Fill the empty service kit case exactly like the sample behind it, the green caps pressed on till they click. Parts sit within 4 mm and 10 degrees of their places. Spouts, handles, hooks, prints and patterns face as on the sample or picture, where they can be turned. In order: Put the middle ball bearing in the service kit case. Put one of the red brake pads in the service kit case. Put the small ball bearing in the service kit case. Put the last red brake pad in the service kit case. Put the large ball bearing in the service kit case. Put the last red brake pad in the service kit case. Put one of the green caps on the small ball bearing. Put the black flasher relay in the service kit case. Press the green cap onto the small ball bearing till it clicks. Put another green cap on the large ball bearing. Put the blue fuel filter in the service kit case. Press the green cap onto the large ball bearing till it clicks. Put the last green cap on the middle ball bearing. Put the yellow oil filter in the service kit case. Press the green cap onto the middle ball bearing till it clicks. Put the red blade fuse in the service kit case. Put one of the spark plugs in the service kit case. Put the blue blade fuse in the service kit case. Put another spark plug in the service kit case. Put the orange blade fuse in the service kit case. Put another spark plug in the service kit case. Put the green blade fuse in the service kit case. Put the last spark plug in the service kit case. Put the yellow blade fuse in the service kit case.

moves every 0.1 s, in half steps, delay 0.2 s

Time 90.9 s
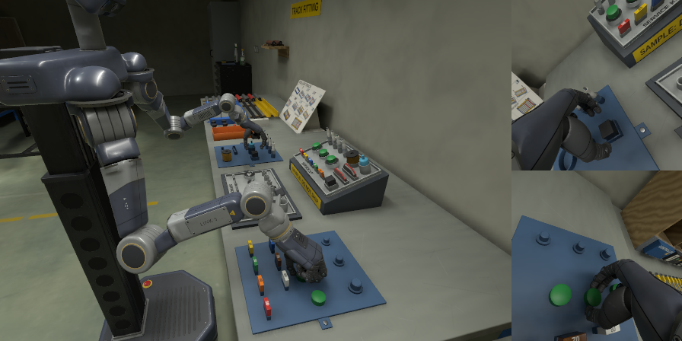C528 R527634363499600500595501470028t515524624i524567625m506567625r490541566l479539560e431615367 L497622535499600500402499479049t515485624i524421625m506422625r490460566l479461559e401602546

Rt501508498i499497499m500497498r500500499l500500499 Lt500496500i500502500m500503500r500500499
R498498500t501515496i499494498m500495497r500500497l500500497 Lt500497500i500501500m500501500
R498482500t502518495i499492497m499492497e507492487 Lt500495500i500503500m500503500
R497460503t501516496r500500497l501500497e515488481 Lt500499500i500501500m501500500
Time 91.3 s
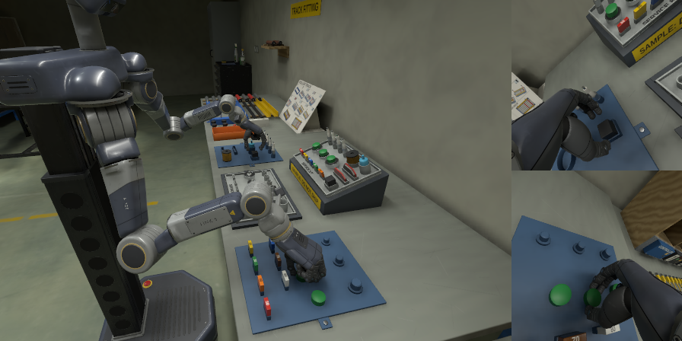C528 R527634363499600500595501470025t515525624i524565625m506565625r490541565l479539559e431615367 L497623535499600500402500479043t515482625i524425625m506425625r490460566l479461559e401602546

R491442523500496500500t501517496i499491498r500500497l501500498e520488482 L498500500i500499500m500499500
R486434546500492500500m500492497r500500497l501500498e523488487 Li500499500m500499500
R478450573500490500500r500500497l500500498e518496502
R471474596500488500500e509506516
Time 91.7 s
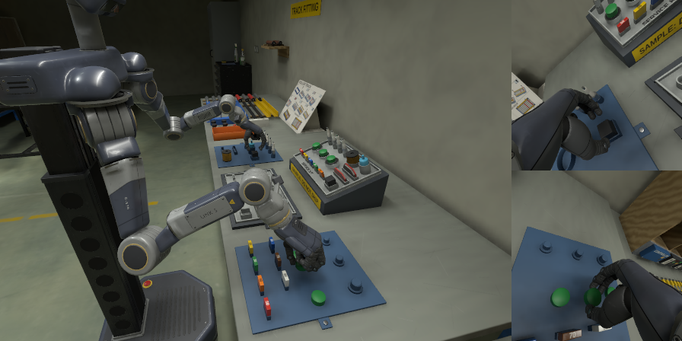C528 R526623368499600500596500473024t515526624i524565625m506565625r490540561l479539555e435612363 L497623535500600500402500479042t515481625i524425625m506425625r490460566l479461559e401602546

R467490605500486500500i498491497r500500497l500500498e503510523
R467498605500486500500e503508523
R467500605500484500500r500501498l500501498
R465500605502484500500
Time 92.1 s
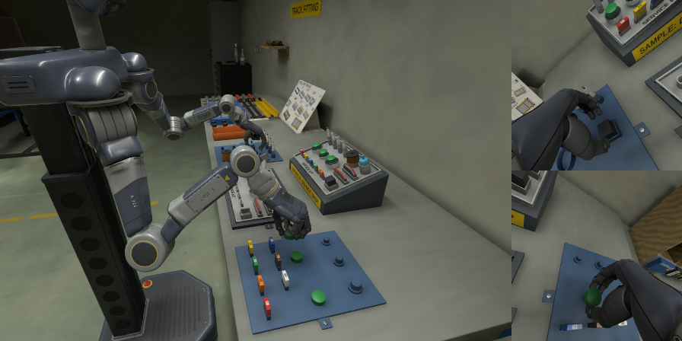C528 R519620390500600499598500482024t515526624i524565625m506564625r491540558l479540553e436614368 L497623535499600500402500479042t515481625i524425625m506425625r490460566l479461559e401602546

R467500605502484500500
R467500605500484500500r499501499l500501499
R467500605500482500500e533492516
R467500605500482500500
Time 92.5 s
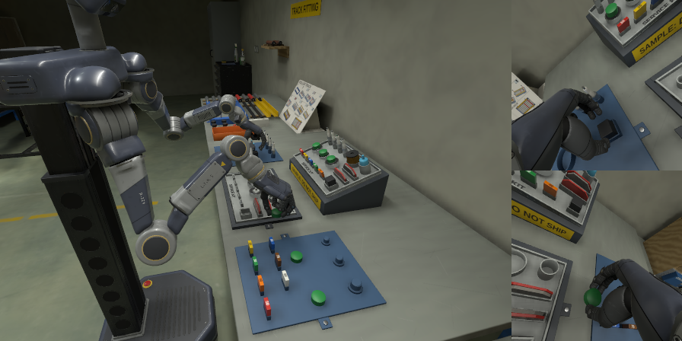C528 R512620414500600500600500494024t515526624i524565625m506564625r490541557l479541552e439615373 L497623535500600500402500479042t515481625i524425625m506425625r490460566l479461559e401602546

R467500603500484500500r500501499
R467500605502484500500
R467502605502484500500
R467502605500486500500e551480540
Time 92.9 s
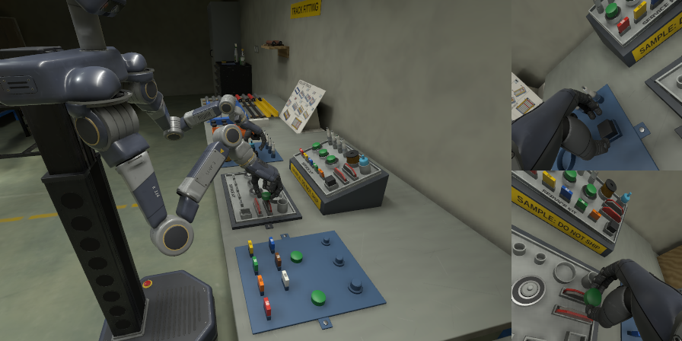C528 R505620437500600499600500507024t515526624i524565625m506564625r490542556l478541551e447613379 L497623535499600500402500479042t515481625i524425625m506425625r490460566l479461559e401602546

R467504603500486500500e549476546
R469506602502488500500e542478552
R472508590502490500500
R475510574502492500500
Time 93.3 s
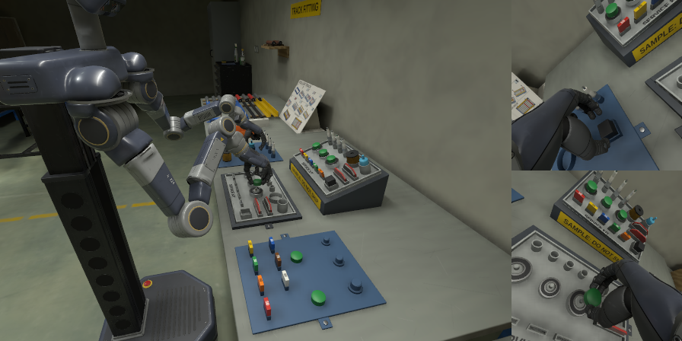C528 R498621460500600499598500517024t515526624i524565625m506564625r490542556l478541551e457608389 L497623535500600500402500479042t515481625i524425625m506425625r490460566l479461559e401602546

R483514548502494500500
R491518523
hold
hold
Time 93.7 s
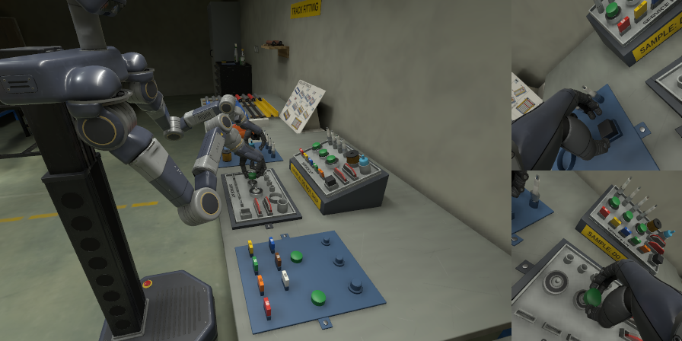C528 R495624472499600499598501522024t515526624i524565625m506564625r490542556l478541551e460607396 L497623535500600500402500479042t515481625i524425625m506425625r490460566l479461559e401602546

R498500498
hold
hold
hold
R499498496
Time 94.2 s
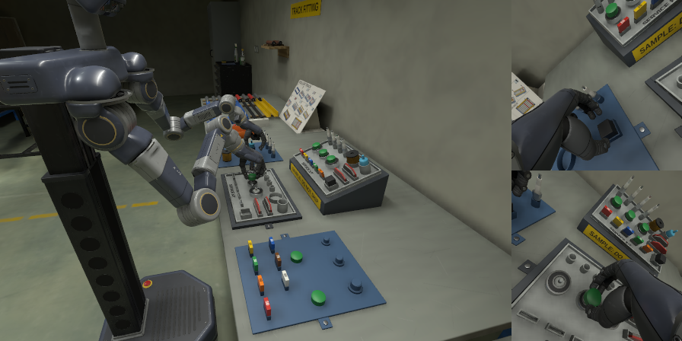C528 R495625472499600500598501522024t515526624i524565625m506564625r490542556l478541551e459607396 L497623535500600500402500479042t515481625i524425625m506425625r490460566l479461559e401602546

hold
hold
hold
R498504498 L498506498500498498500
R500508500 L498512498
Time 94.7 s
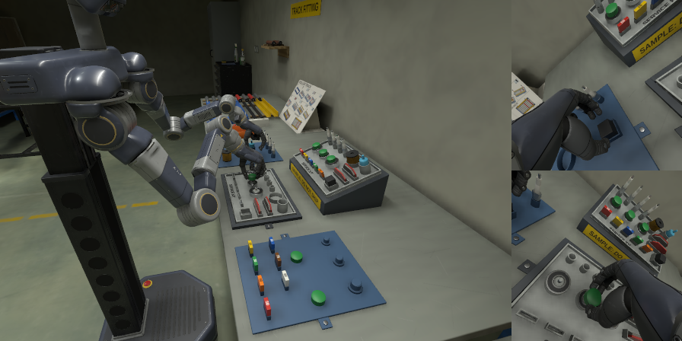C528 R495625472499600500598501522024t515526624i524565625m506564625r490542556l478541551e459607396 L497623535500600500402500479042t515481625i524425625m506425625r490460566l479461559e401602546

R500512498 L499516496
R498512498 L498516498500500500500
R498510498 L498514498
R498506498t500517495m500493498r500501500 L498510498
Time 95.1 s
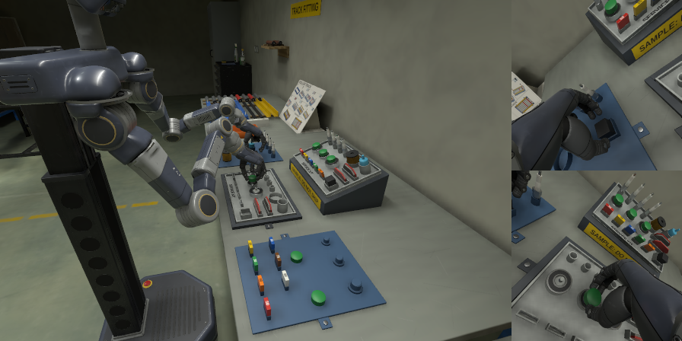C528 R495627472499600500598501522024t515526624i524565625m506564625r490542556l478541551e459608395 L497626535500600500402500478042t515481625i524425625m506425625r490460566l479461559e400604544

hold
hold
hold
hold
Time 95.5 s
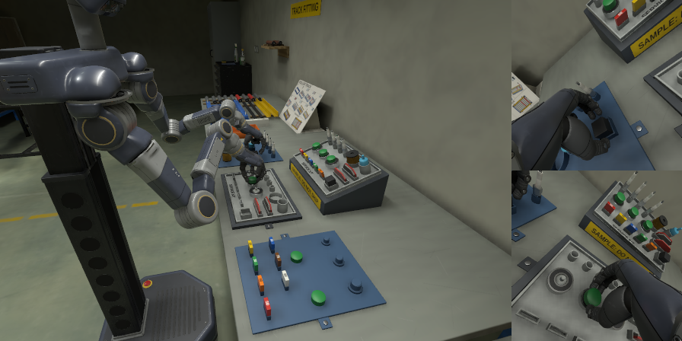C528 R495628472499600500598501522024t514526624i524565625m506565625r490543556l478541551e458608395 L497628535500600500403500478042t515481625i524425625m506425625r490460566l479461559e399605543

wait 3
R498500498t501508498i499495499m500496499 L498500498t500495500i500505500m500505500
R498502498t500499500i500499500m500499500
Rt500499500i500502500m500501500 L498500498t500495500i500505500m500505500
Rt500498500i500503500m500503500 L498500498t500495500i500505500m500505500
Rt500497500i500504500m500504500 Lt500496500i500505500m500505500
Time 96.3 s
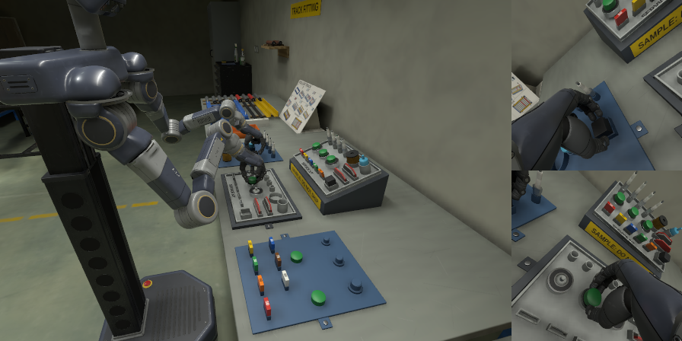C528 R495629472500600500598500522026t514525624i524566626m506565626r490543556l478541551e458609395 L497628535500600500402500478033t515477625i524429625m506429625r490460566l479461559e399605543

R498498498t500494500i500507500m500509500r500499502l500499501 Lt500495500i500505500m500505500
R500484498t501496500m500507500r500500504l501497503 Lt500500499i500505500m500505500
R500472498r500499504l500498505 Lt500495499i500502499m500502499
R504474501l500499503 Lt501488497i499504499m500504498r500500498l500500498
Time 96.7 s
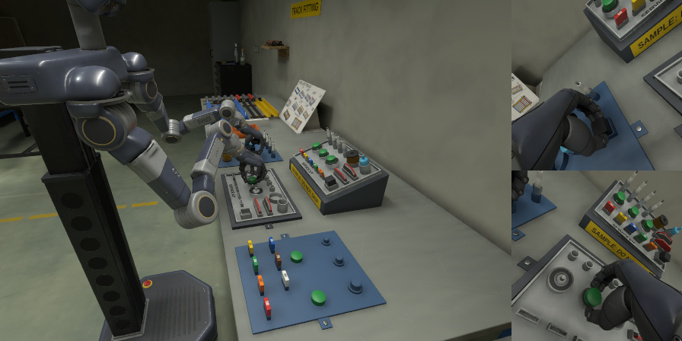C528 R495628472499600500598501522039t514520624i524573625m506574626r490542558l478540552e458608395 L497628535500600500402500478025t515475625i524434626m506434626r490460566l479461559e399605543

R512482503r500497504l500500502 Lt501481495i499506498m500506497r500500497
R523492505r500498504l501500502 Li499507498m499507497l501500497
R533498507r500499505e520484502 Lt501483495i499509497m499509497r500500497
R526504504r500500502l501500502 Lr500500497l501500498
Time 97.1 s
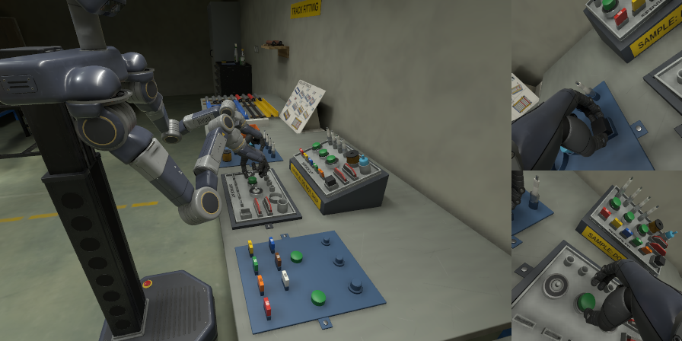C528 R497624473499600500598501522040t515519624i524574625m506575626r490540562l478539556e460607397 L497628535500600500402500478023t515472624i524434626m507434625r490460564l479461558e399605543

R512508501r500500502l500500502 Ll500500498
R502514498 Lm500508497r499500497l500500498
R498520498
R497530497l500500501 Lt502483495r500499497l500499498
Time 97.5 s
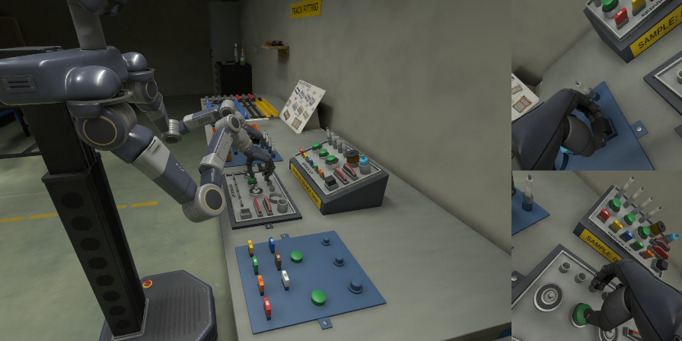C528 R502625474499600500598501522041t515519624i524574625m506575626r490540566l479539558e463605397 L497628535500600500402500478023t515472624i524435625m506434625r491460561l479461555e399605543

R499534496 L500500498
R499536496t501501501
Lr499499499l500499499
Rt501502502
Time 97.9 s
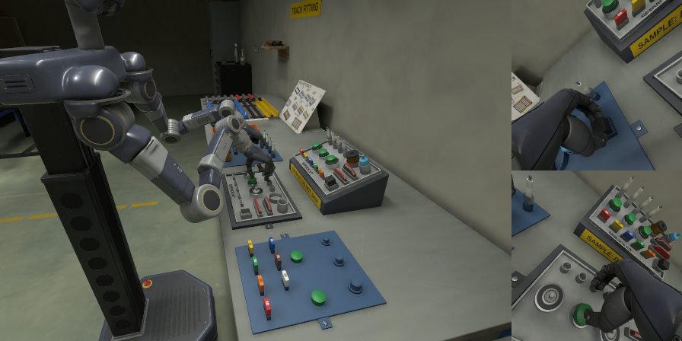C528 R502625474499600501598501522041t515518623i524574625m506575626r490540566l478539560e462605397 L496628535501600500403501478023t515472624i524434625m506434625r490459558l479460552e399605543

hold
R497532495t501498502i500504500m500504500 L500498498r500499499l500499499
R497518495t501498501 L500486498
R496502491t501497501 L500474498
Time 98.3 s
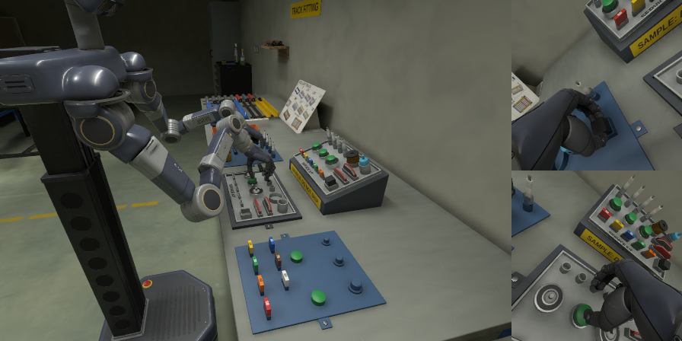C528 R502625474498600501598502522042t515518625i524575625m506576626r490540566l478539560e463605397 L497628535500600500402500478023t515472624i524434625m506434625r490458557l478458552e399605543

R503484468 L500464498
R509468441t499496500 L497460493
R515470415t499499499e486510444 L494458470500500500500e519482515
R520484400 L492460443e527486508
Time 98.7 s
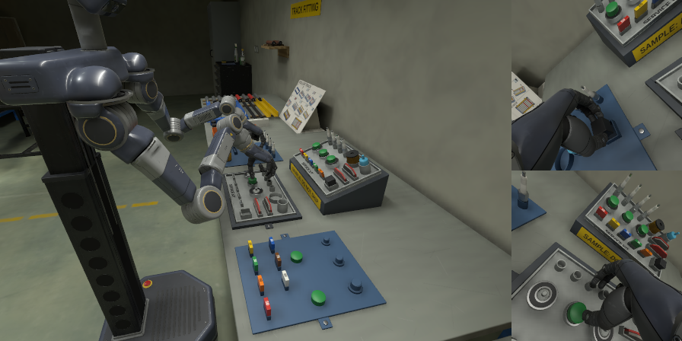C528 R503623470498600500598502522048t516515625i524578625m506579626r490540566l478539560e462605396 L497623535500600500403500478023t515472624i524434625m506434625r490458556l478458551e401603545

R525492397 L493470421e535494498
R525496397 L496480407e541498489
R525498397 L495488403e547500484
R525498397 L493490402e549500480
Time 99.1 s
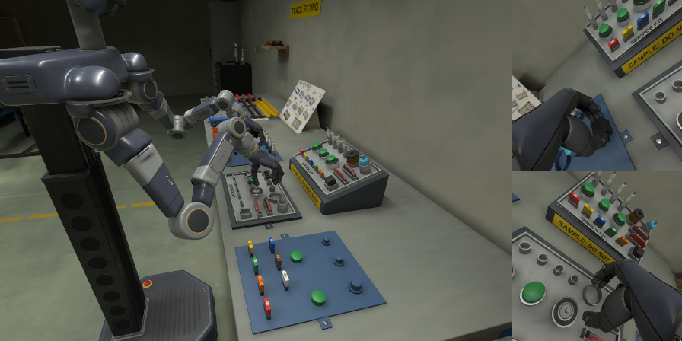C528 R508620449499600500598501522048t515515624i524578625m506579626r490540566l478539560e457608383 L496616522500600500402500478023t515472624i524434625m506434625r490458556l478458551e406601546

R523498396 L491492402e554500477
R525498397 L491494402e557496474
R525500397 L493496400e558496468
R524498399 L493498402e560494462
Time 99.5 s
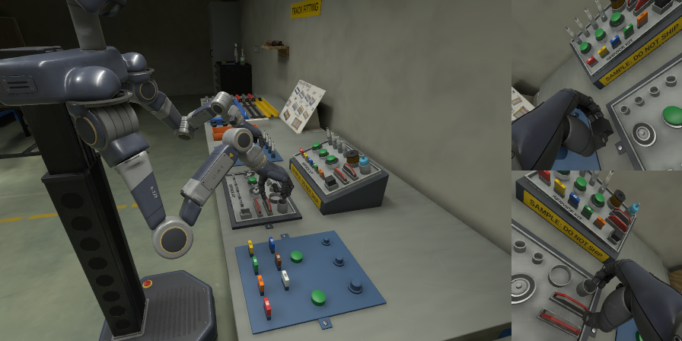C528 R514620426499600500598501522049t515515624i524578625m506579626r490540566l478539560e447612373 L495614500500600500403500478023t515472624i524434625m506434625r490458556l478458551e417601542

R522500398 L493498402e561492456
R524500399 L493498402e562492450
R524500399 L493498402498500500500e559490445
R524500399 L493500402e554488440
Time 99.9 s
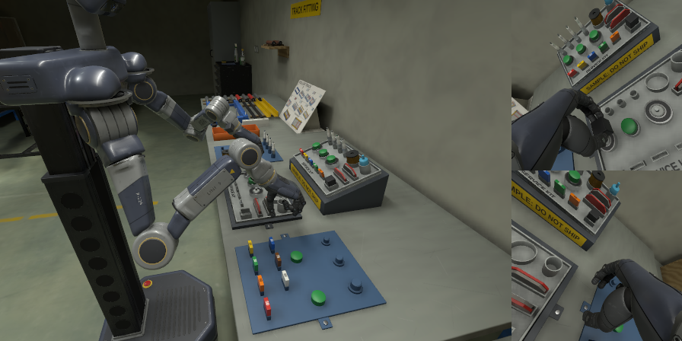C528 R520620404499600500598501522049t515515624i524578625m506579626r490540566l478539560e439612367 L494613479500600500402500478023t515472624i524434625m506434625r490458556l478458551e430599533

R522500398500500498500 L491502402e551486435
R522502398 L491502404
R524504399 L492502404
R524506401 L492504404
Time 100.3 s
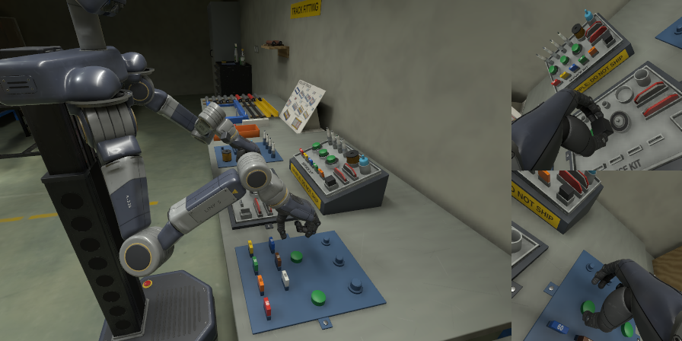C528 R526620379500600501598500522049t515515624i524578625m506579626r490540566l478539560e437610359 L492614454500600500403500478023t515472624i524434625m506434625r490458556l478458551e445596516

R524510401 L490510406
R521512404 L491512410e524482429
R518518418 L492514425
R514524438 L494518443
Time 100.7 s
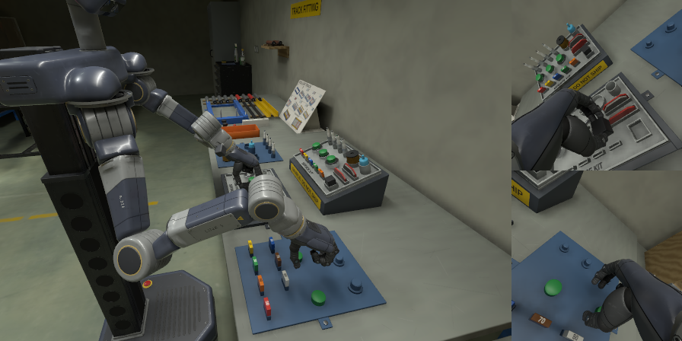C528 R532623357500600501598500522049t515515624i524578625m506579626r490540566l478539560e438606353 L491616433500600500403500478023t515472624i524434625m506434625r490458556l478458551e451593500

R508524465 L495520468
R501520488 L497518487
R498512500 L497512497
hold
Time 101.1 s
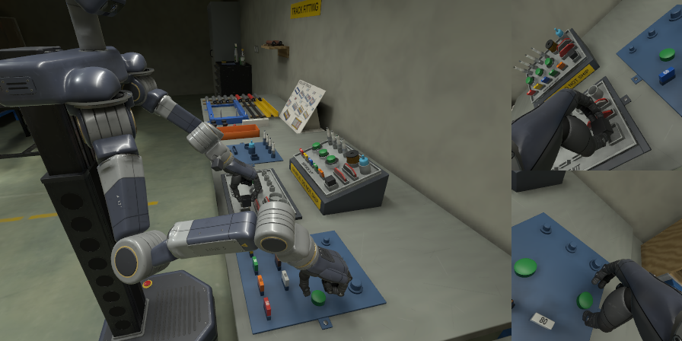C528 R534627347500600501598500522049t515515624i524578625m506579626r490540566l478539560e439604351 L490620425500600500403500478023t515472624i524434625m506434625r490458556l478458551e452592493

hold
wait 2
L497498503
R497498505 L497498505
L497500505
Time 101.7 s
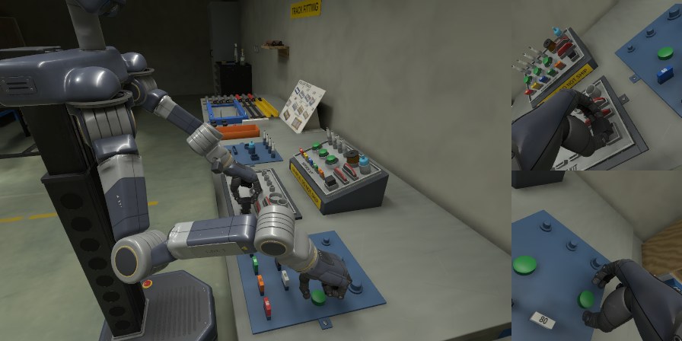C528 R534629347500600500598500522049t515515624i524578625m506579626r490540566l478539560e438605352 L490621425500600500403500478023t515472624i524434625m506434625r490458556l478458551e451593493

R497496503
L498498502
R498498502
L498498502t502484496m500509496r500499499
